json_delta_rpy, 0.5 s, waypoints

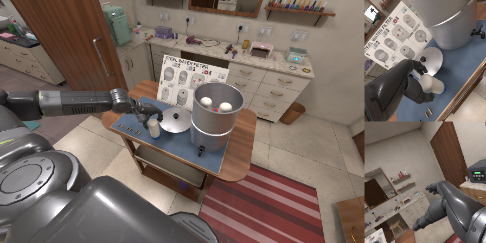R 280 -369 1372, 75 60 -30, 67 -67 32, 96, tips 15 -12 123, 21 106 124, 4 106 125, -13 107 122, -28 104 102. L 380 414 942, 0 0 -100, -96 27 0, 60, tips 15 -9 124, 24 -84 125, 7 -84 125, -10 -40 66, -21 -39 60. Base. Head 30 48. Camera 58 73 1471, 58 32 -75, 50 -87 2

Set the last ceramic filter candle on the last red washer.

{"right": {"position": {"x": 0.0, "y": 0.0, "z": 0.4}, "rotation": {"roll": 0.0, "pitch": 0.1, "yaw": 0.0}, "thumb": {"thumb_x": -0.1, "thumb_y": 0.0, "thumb_z": 0.0}, "index": {"index_x": 0.0, "index_y": -0.1, "index_z": 0.0}, "ring": {"ring_x": 0.0, "ring_y": -0.1, "ring_z": 0.0}}, "left": {"position": {"x": 0.3, "y": 0.7, "z": 0.5}, "rotation": {"roll": 0.1, "pitch": 0.1, "yaw": -0.1}, "grip": 0.52, "thumb": {"thumb_x": 0.0, "thumb_y": -5.0, "thumb_z": 0.0}, "index": {"index_x": 0.0, "index_y": 5.0, "index_z": 0.0}, "middle": {"middle_x": 0.0, "middle_y": 5.0, "middle_z": 0.0}, "ring": {"ring_x": 0.0, "ring_y": -0.1, "ring_z": -0.7}, "little": {"little_x": 0.2, "little_y": 0.1, "little_z": 0.0}}}
